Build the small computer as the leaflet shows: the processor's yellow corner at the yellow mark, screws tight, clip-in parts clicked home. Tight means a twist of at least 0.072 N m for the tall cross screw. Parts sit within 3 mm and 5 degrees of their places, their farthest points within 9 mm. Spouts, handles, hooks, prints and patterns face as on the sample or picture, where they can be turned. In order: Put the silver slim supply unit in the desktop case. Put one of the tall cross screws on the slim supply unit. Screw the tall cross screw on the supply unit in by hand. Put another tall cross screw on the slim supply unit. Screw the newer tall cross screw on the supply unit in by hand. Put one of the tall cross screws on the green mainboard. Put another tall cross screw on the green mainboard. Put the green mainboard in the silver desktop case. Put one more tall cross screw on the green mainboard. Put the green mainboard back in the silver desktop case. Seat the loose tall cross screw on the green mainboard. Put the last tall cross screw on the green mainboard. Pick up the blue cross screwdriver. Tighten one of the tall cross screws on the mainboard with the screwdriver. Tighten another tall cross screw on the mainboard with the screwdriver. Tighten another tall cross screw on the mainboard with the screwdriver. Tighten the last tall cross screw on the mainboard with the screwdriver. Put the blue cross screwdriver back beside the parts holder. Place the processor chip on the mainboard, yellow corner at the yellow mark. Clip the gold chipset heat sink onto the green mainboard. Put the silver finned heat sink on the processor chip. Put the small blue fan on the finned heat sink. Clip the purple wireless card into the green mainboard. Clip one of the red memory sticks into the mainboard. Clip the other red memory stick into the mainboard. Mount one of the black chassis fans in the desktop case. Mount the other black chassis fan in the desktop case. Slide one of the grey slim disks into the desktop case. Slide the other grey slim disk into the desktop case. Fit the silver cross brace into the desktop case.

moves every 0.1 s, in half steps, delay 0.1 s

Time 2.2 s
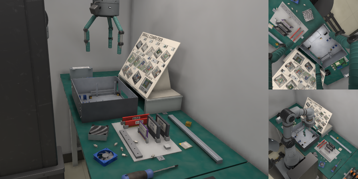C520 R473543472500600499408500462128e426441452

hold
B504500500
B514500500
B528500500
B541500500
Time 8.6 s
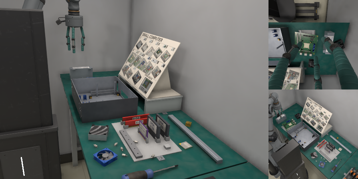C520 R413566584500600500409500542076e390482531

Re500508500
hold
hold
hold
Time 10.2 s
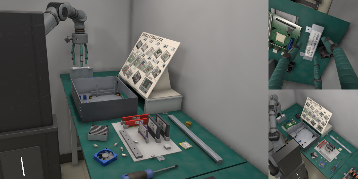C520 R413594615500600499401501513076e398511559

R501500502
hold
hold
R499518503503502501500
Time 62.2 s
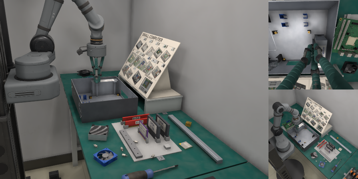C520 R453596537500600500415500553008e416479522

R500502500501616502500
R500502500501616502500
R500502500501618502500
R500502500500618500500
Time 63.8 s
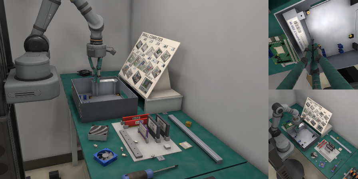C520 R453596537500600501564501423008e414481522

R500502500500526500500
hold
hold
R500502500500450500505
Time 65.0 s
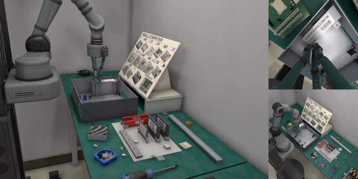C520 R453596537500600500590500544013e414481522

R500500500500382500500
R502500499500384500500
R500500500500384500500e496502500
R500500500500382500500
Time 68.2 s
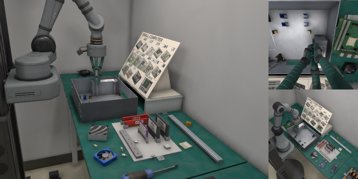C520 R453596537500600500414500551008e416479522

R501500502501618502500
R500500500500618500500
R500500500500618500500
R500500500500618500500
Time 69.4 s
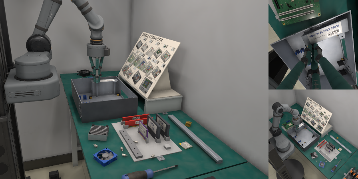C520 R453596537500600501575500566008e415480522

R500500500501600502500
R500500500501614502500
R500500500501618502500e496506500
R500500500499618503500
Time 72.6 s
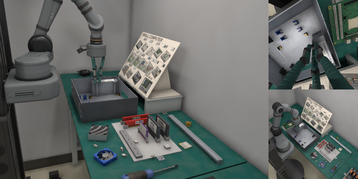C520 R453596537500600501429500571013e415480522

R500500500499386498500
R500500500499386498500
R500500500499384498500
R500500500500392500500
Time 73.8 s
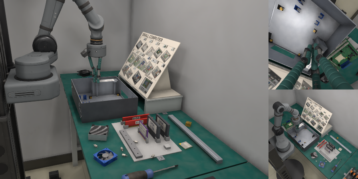C520 R453596537500600501400500496009e416479522

R501500502501616502500
R500500500500616500500
R501500502500616500500
R501500502501616502500
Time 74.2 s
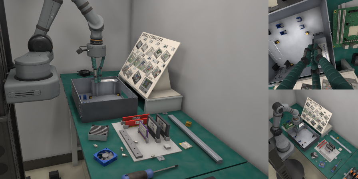C520 R453596537500600500432500573008e415480522

R500500500501616502500
R500500500501616502500
R500500500500616500500
R500500500500616500500
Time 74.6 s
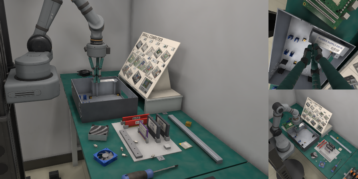C520 R453596537500600500511500599008e415480522

R500500500501616502500
R500500500501618502500
R500500500501618502500
R500500500500616500500
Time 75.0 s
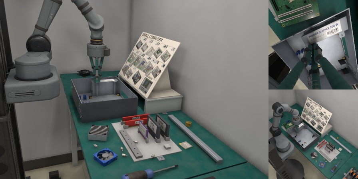C520 R453596537500600500583500556008e415480522

R500500500500616500500
R500500500501616502500e493506499
R500500500500500500500
hold
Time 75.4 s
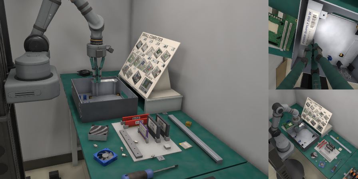C520 R453596537499600501599501483008e414481522

hold
hold
hold
R500500500500504500500
R500500500500522500500
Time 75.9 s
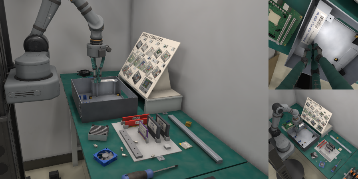C520 R453596537500600500600500507008e414481522

R500500500500542500500
R500500500500552500500
R500500500500552500510
R500500500500534500500
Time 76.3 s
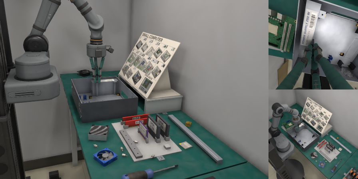C520 R453596537500600500597500477008e414481522

hold
hold
hold
hold
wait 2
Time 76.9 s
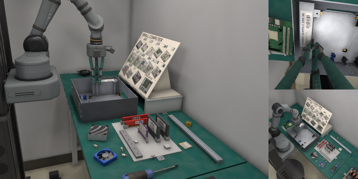C520 R453596537500600500594500467018e413481522

R500484500
R501468497
R507456491500504500500
R513456480500510500500
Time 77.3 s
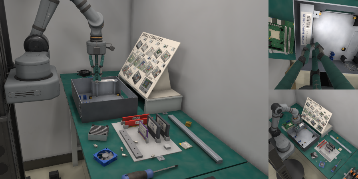C520 R453592536500600500594500467018e411480522

R525464460501514502500
R536474440501516502500
R550488420500520500500
R557500401500524500500
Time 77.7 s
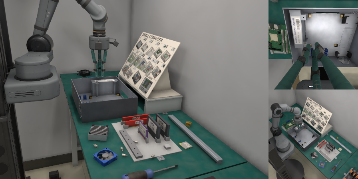C520 R459585527500600501590500457018e411478518

R563506388498526501500
R565510383498526501500
R562512380498526501500
R559514379499526498500
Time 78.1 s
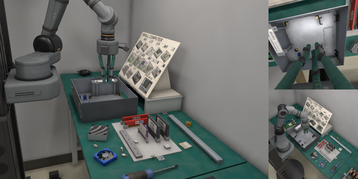C520 R473586503499600501580501441018e423479511

R554512377499528498500
R549512375497528499500
R545512372497528499500
R542512373499528498500
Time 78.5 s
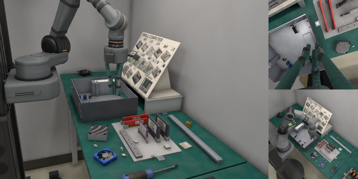C520 R484589477499600501567501426018e438483499

R535512372499526498500
R528512370497526499500
R522514368497526499500
R519514370497528499500e536536419
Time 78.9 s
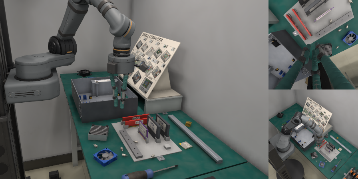C520 R491591449500600501550501414018e451488482

R515520376499526498500
R509524389499524498500
R508532402497524499500
R509540416497522499500
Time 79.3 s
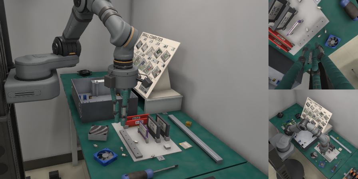C520 R494596424500600501533501406018e459496464

R509550436497518499500
R505554455497516499500
R505552474497512499500
R503544490499508498500
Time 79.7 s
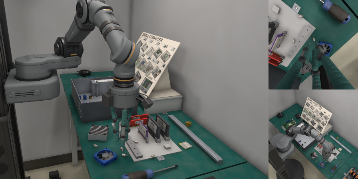C520 R496606411499600501520501402018e464504451

R502526499
hold
hold
hold
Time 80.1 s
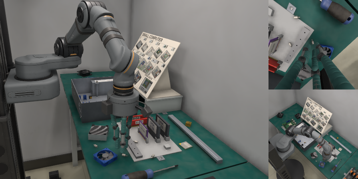C520 R496611410500600501518501402018e465508449

R500514500498500501500
R500526500
R501530502
R500526500
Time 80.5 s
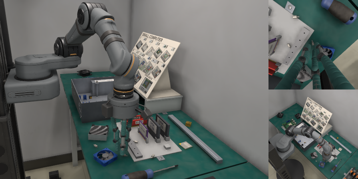C520 R496614410500600500518500402018e465509449

R500520500
R500512500
R500506500
hold
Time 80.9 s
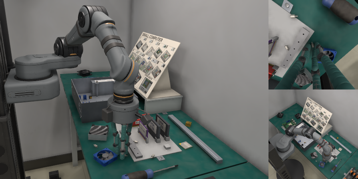C520 R496618410500600500518500402018e466512448

hold
R500504500500500500491
R500502500
hold
hold
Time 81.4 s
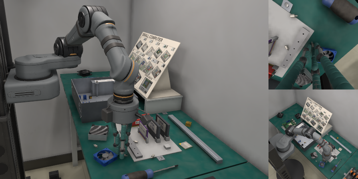C520 R496618410500600500518500402012e466512448

hold
R501486502498496501500
R500470504497492499500
R499462513495480498500
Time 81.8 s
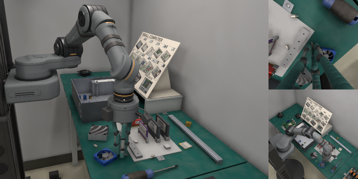C520 R496616410500600499520499402012e466511449

R494466524490464497500
R492470540487448499500
R491472553483438500500
R490474560481432501500
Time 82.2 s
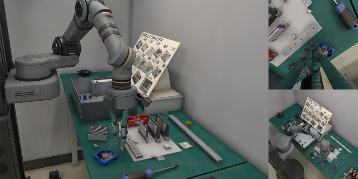C520 R495609417503600492548491413012e462504457

R488478565480430504500
R488478565479430506500
R488478567478432509500
R488480565476434510500
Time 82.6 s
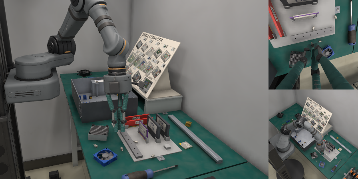C520 R492604430509597479585482450012e454495473

R488480565475434512500e457482571
R488480567476434516500
R488478567475434519500
R489480565473436519500
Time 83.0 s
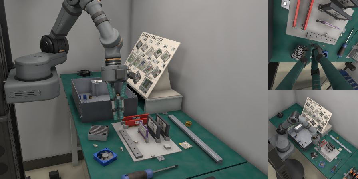C520 R490600445514593467599486501012e445491489

R488480565471436520500
R488478567470436523500
R488478565471438525500
R490482560474446526500
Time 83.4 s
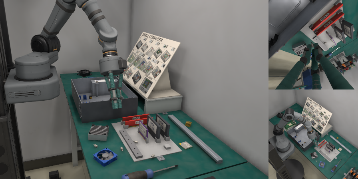C520 R487595459519587455588505548012e435488501

R493484552475454523500
R494488539481466518500
R496492527487476512500
R496498512494488507500
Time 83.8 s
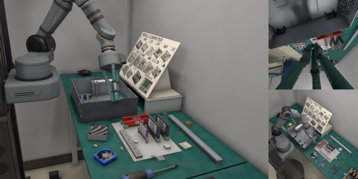C520 R485592469522582447567527570012e431487510

R497500503
hold
hold
R501510508
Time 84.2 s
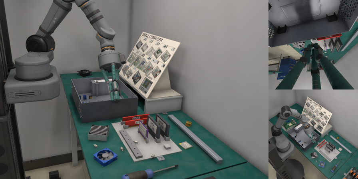C520 R485592470522582447564529571012e430487511

R502518514
R500512515502500499500
R496500512505500502500
R495496509516500507500
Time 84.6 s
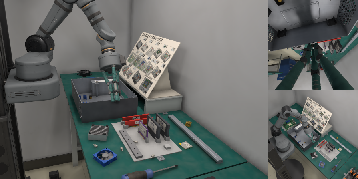C520 R485594473522582447564528571012e431488512

R495498509526500511500
R497496508538500515500
R499496507546500518500
R500498506540500514500
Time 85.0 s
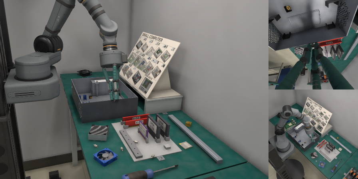C520 R484593474513593466562519576012e433483508

R500498506530498510500
R500500504517498506500
R500500504
hold
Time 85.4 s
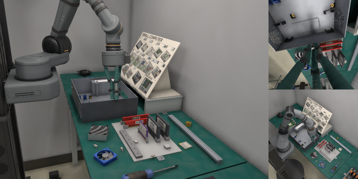C520 R484593474507599484561508579012e437481502

hold
R502492499
R503482497500502500500
R502472506502506499500
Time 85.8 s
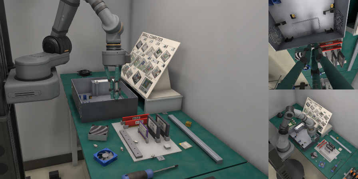C520 R484592475507599484561509579012e437481501

R497468520502510499500
R495478552504516500500
R492490583506522500500
R489502608508530499500
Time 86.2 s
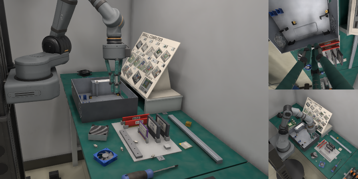C520 R483586482506599486568506573012e434480504

R485510624511534500500
R485514633511536500500
R487512634511538500500
R487512634512538502500
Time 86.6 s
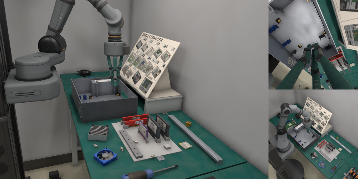C520 R480588508503600491584502554012e431480513

R487512633512536502500
R487512624511534500500
R488510610511530500500
R492508583509522501500
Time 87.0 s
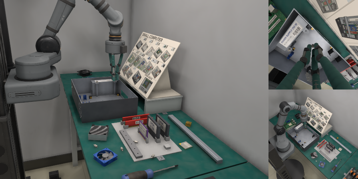C520 R477591535501600497595500530012e431483522

R496504553507516501500
R500502526
hold
hold
